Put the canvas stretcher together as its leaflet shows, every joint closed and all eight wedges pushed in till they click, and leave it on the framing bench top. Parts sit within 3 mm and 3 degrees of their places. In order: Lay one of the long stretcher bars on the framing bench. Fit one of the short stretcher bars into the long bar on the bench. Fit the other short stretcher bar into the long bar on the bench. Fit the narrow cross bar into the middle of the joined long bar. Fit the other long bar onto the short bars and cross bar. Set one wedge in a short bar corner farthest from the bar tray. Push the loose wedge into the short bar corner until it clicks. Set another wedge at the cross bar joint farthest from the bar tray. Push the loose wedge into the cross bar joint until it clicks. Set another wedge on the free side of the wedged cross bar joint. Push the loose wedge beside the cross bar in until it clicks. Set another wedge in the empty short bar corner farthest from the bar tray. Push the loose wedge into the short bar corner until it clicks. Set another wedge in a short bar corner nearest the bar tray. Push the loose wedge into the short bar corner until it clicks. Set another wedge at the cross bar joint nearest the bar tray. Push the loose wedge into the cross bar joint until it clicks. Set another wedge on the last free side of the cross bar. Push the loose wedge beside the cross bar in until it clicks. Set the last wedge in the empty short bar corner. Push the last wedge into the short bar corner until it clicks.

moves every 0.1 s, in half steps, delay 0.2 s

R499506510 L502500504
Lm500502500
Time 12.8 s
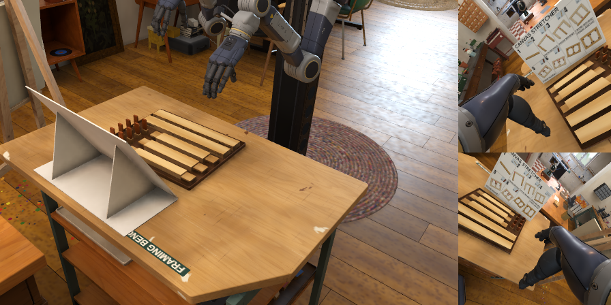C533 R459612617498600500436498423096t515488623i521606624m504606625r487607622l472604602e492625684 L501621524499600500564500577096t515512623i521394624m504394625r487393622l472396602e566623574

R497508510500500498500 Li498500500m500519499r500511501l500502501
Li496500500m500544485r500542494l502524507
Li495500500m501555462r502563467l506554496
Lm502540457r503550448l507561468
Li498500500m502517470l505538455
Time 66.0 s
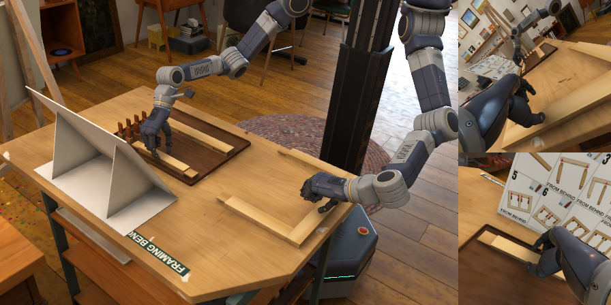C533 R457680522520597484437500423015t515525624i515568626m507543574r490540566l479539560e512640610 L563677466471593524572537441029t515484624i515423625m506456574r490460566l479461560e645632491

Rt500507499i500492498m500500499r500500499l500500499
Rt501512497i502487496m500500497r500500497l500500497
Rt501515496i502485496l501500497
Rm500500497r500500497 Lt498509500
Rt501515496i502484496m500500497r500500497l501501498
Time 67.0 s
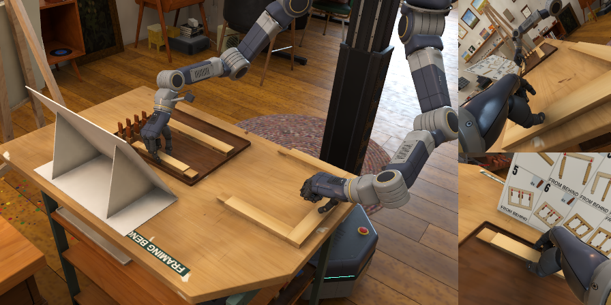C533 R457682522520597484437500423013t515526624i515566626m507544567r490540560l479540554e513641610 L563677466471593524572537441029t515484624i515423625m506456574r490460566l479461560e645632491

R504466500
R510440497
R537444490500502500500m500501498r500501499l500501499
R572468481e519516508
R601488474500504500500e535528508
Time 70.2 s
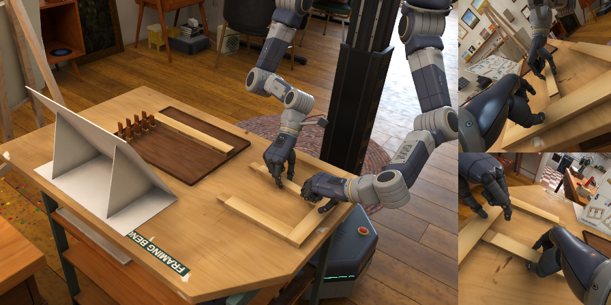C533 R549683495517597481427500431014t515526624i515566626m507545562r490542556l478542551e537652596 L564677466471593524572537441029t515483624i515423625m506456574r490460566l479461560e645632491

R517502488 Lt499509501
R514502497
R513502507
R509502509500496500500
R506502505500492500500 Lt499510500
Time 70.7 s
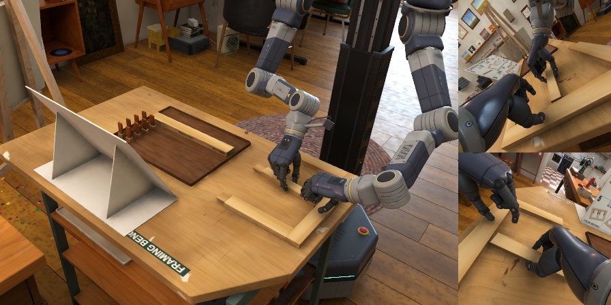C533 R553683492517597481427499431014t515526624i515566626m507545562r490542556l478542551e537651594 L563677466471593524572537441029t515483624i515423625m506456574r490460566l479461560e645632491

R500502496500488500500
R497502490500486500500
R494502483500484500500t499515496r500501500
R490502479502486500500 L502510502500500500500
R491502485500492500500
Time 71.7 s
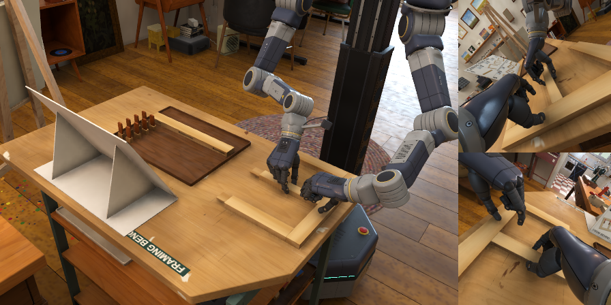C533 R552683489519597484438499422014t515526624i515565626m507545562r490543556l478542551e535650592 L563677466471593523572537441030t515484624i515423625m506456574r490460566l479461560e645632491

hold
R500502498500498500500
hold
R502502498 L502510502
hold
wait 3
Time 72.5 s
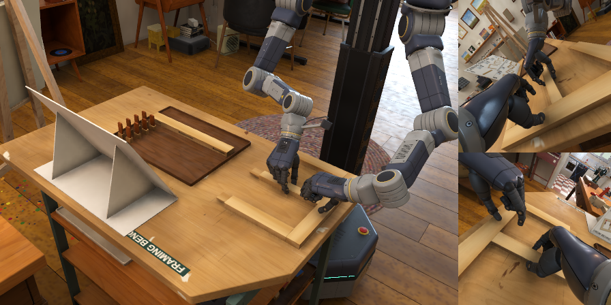C533 R552683489520597484439499421015t515525624i515566626m507545562r490543556l478542551e535650592 L563677466471593523572537441030t515484624i515423625m506456574r490460566l479461560e645632491

Rt500508498i502492498 Lt499508501
R502500500t501500500i500499500
Rt500499500i500502500
Rt500497500i500503500
R500500500t500496500i500503500
Rt500495500i500506500m500499503r500499502l500499501
Rt500498500m500499506r500500504l500500503
Ri500503499m499500507r500499504l500499503
Rm499500506r500497504l501497504
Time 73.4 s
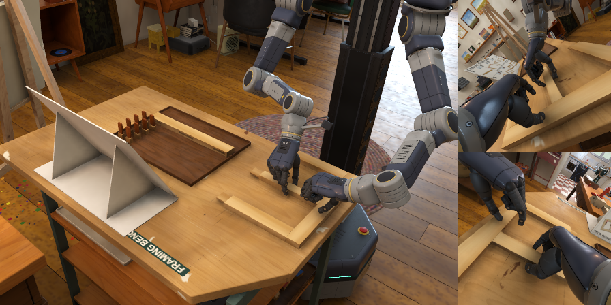C533 R552684489520597484439500421023t515520624i515573626m507543565r490542558l478541552e535650592 L563677466471593523572537441029t515483625i515423625m506456574r490460566l479461560e645632491

Ri500499500m500500506r500497504l501498504 Lt498510500
Rm500500502r500498504l501499503
R498500502m500500502r500500502
Rm500500502r500500502l500500502 Lt499510500
Rm500500502
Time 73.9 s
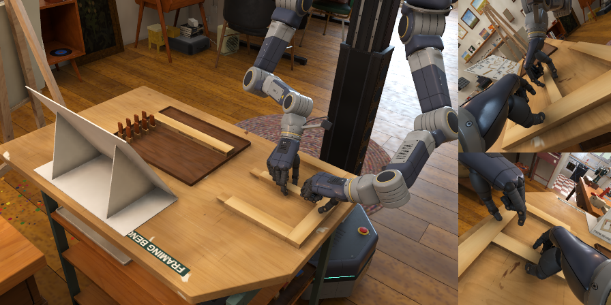C533 R552684489520597484439499421023t515520624i515573626m506543572r490539564l479539558e535650592 L563677466471593523572537441029t515484624i515423625m506456574r490460566l479461560e645632491

Rr500501501
Rr500501501
R500482502e488494495
R498448504
R484438517502500502500t500497500i500503500
R464456537
R445476553504502504500
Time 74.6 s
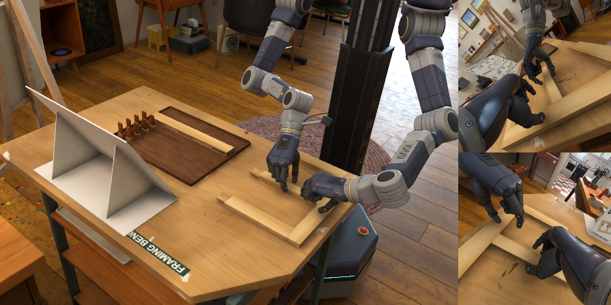C533 R551677489519597484439499421023t515520624i515573626m506543574r490540566l478539559e532648591 L563677466471593523572537441029t515484624i515423625m506456574r490460566l479461560e645632491

R433490564505502507500
R429496569506500505500e508516561
R427498571506500505500e512516559
R427496569505500507500e521514554
R429496569505500507500e528514547
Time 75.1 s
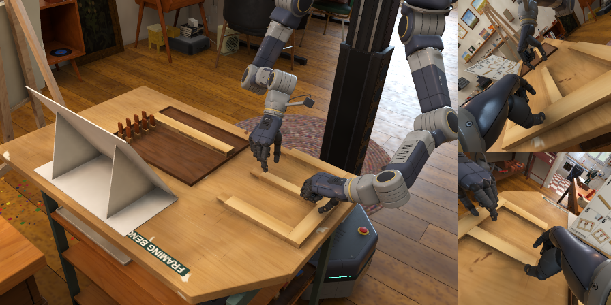C533 R534672505515598488438500421027t515518624i515576626m506543574r490540566l478539559e534653606 L563677466471593523572537441030t515484624i515423625m506456574r490460566l479461560e645632491

R429496569505500507500e530512541
R429498569505500507500e529510535
R427498569505502507500
R427498569506502505500
R429498569506500505500
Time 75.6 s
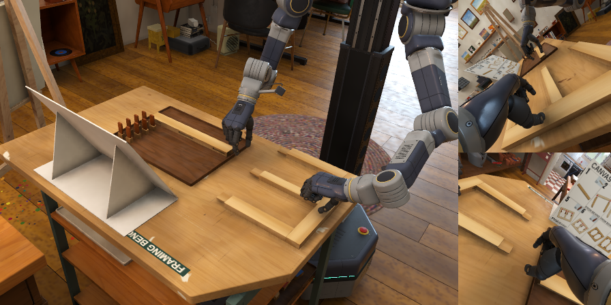C533 R514671524509599492438499421027t515518624i515576626m506543574r490540566l478539559e543656618 L563677466471593523572537441030t515484624i515423625m506456574r490460566l479461560e645632491

R429496569505500507500 Lt499509500
R429496569505500507500
R427498569505500507500 Lt499508501
R427498571505502507500
R429498569506502505500e480492518
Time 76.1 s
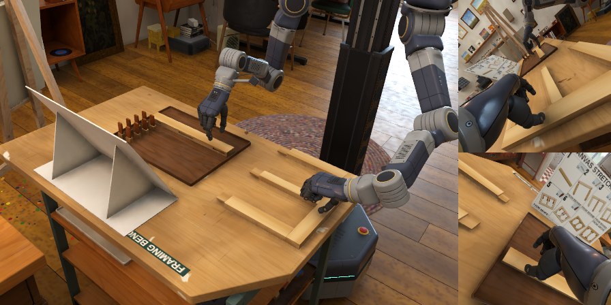C533 R494670543504600496438499422027t515518624i515576626m506543574r490540566l478539559e547657621 L563677466471593523572537441030t515484624i515423625m506456574r490460566l479461560e645632491

R435510564506500505500e482494518
R445530553e501498512
R462536536e508502505
R482522518
hold
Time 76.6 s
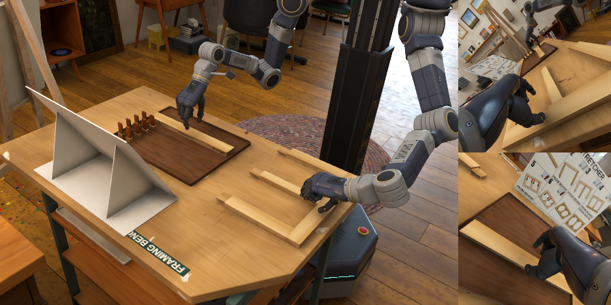C533 R476674560500600500438500422027t515518624i515576626m506543574r490540566l478539559e545656625 L563677466471593523572537441030t515484625i515423625m506456574r490460566l479461560e645632491

hold
hold
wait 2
R502500498
Lt498509500
hold
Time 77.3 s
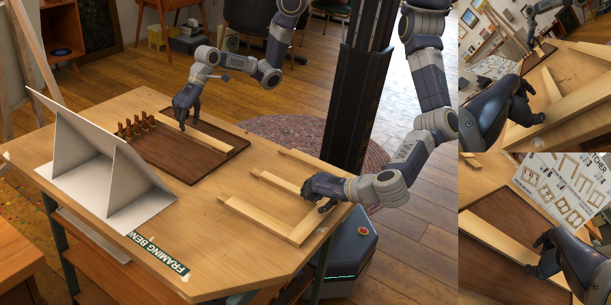C533 R475676561500600500438500422027t515518624i515576626m506543574r490540566l478539559e545656625 L563677466471593523572537441030t515484625i515423625m506456574r490460566l479461560e645632491

hold
R504512500
R504526500t500505500i500495500 Lt499509500
R502528500t500506500i500494500
R502522500t500506500i500494500
R502514500i500496499
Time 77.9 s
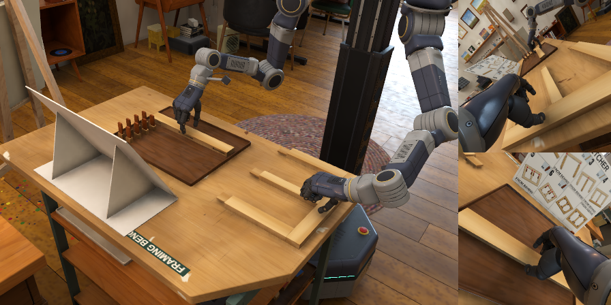C533 R475680561500600500438500422023t515520624i515573626m506543574r490540566l478539559e548657624 L563677466471593523572537441030t515484624i515423625m506456574r490460566l479461560e645632491

Rt501510498i501489497m500500498r500500498l501501499
Rt501516496i502483495m500500497r500500497l501500497
Rt502518496i503482496m500500497l501500497
Rt502518496m500500497r500500497l501500497 Lt499508500
Rm500500497r500500497
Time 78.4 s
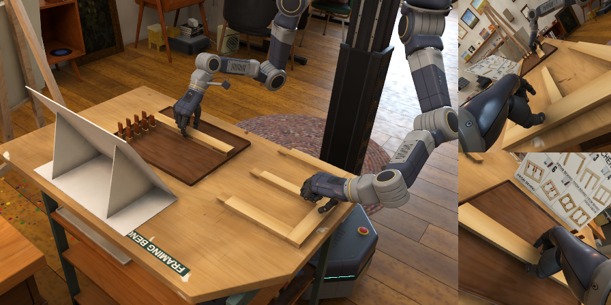C533 R475682561500600500437500422020t515522624i515570625m506543572r490540564l479539557e549657623 L563677466471593523572537441030t515484624i515423625m506456574r490460566l479461560e645632491

Rm500500497l500500498
Rt501518496m500500497r500500497l500500498
hold
Rm500500497r500501497l500501498
R502494500 L506508503500500502500t499513500i500495500
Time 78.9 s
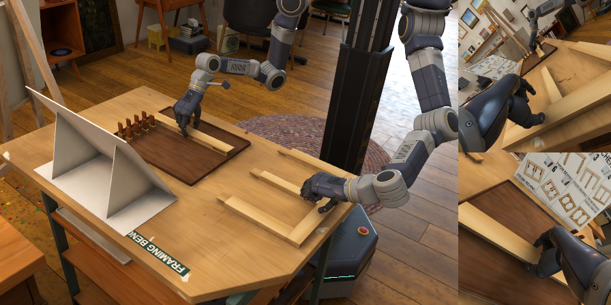C533 R475682561500600500437500422020t515522624i516570625m506544567r490540560l479539554e549657623 L563677466471593523572537441030t515484624i515423625m506456574r490460566l479461560e645632491

R500472500i501483496m500500497l500501498 L515496510493496505500t499521499i500488500
R500446500m500501498r500501499 L526484519487490509500t499523498
R502438502 L545486531479482514500t500520498
R504440502 L556492540472476519500t501505500
R506444499500498500500m500501499r499501499l500501499 L558498544470474523500t501493502e561570635
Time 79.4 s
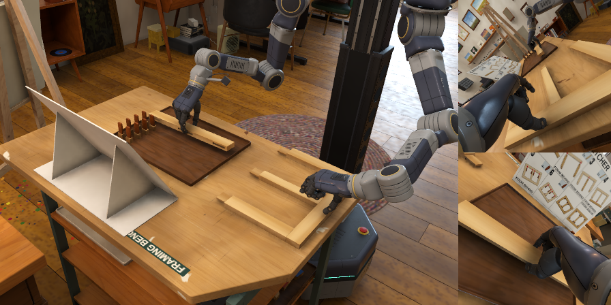C533 R475675560500600500438500422020t515522624i515570625m506544564r490541557l478541551e545656624 L567675468466593515573536442055t514503623i515412625m506456574r490460566l479461560e656640501

R509450495500492500500 L554504542470476521500t501489502
R516462483500482500500 L535514530477482514500
R527476473500472500500e467488507 L513530513t500495500
R536488463500462500500 L499532506t500498500
R543498456500454500500 L495518506
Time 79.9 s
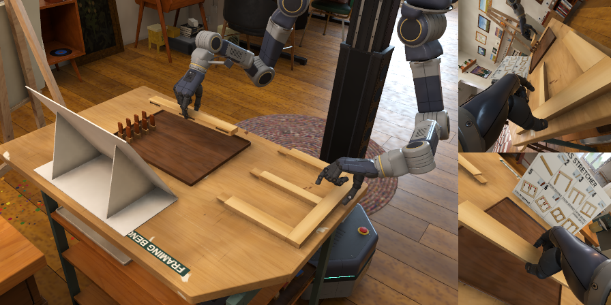C533 R478662558500600500445500416021t515522624i515570625m506545562r490542556l478542550e535653626 L579676476451586483579535449049t515497625i515411625m506456574r490460566l479461560e662654532

R549502453500452500500 L495504508500500500500
R549502455500452500500
R549502455500450500500
R547504454498450500500
R547504454498452498500
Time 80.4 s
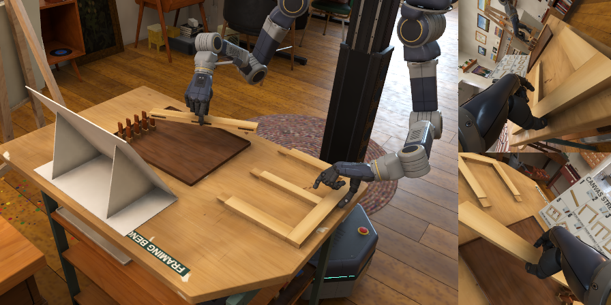C533 R490662546500600501486501401021t515522624i515570625m506545562r490542556l478542550e528650624 L578680477452586484579535449047t515496625i515411625m506456574r490460566l479461560e661654533

R547502452500452498500 L502498500
R549502453500450500500e458476478
R549502455498450500500
R547502454498452500500
R547504454500452500500
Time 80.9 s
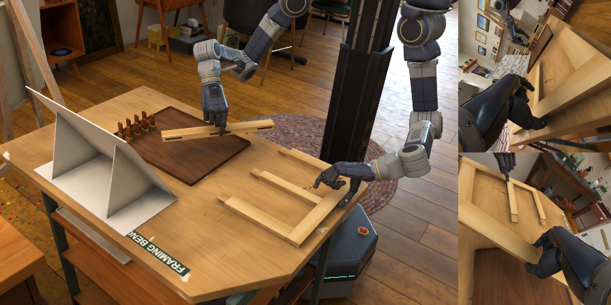C533 R503663533500600501532501405021t515522624i515570625m506545562r490542556l478542550e518645618 L578680477452586484579535449047t515496625i515411625m506456574r490460566l479461560e661654533

R547506456500452500500
R544506458498454500500
R536514465498464500500
R527526475500474500500
R517540486500484500500
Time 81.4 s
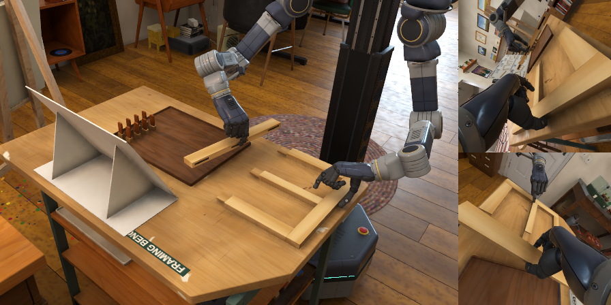C533 R515665520500600500570500429021t515522624i515570625m506545562r490542556l478542550e511639606 L578680477452586484579535449047t515496625i515411625m506456574r490460566l479461560e661654533

R509550495498492500500
R504554500
R500552504500500500500e510510505
R500542502e506506505
R500528502e504504502
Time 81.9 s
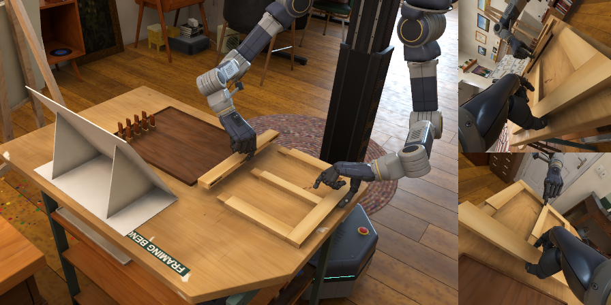C533 R518678517500600500577500436021t515522624i515570625m506545562r490542556l478542550e514641604 L578680477452586484579535449047t515496625i515411625m506456574r490460566l479461560e661654533

R502514502
hold
hold
hold
hold
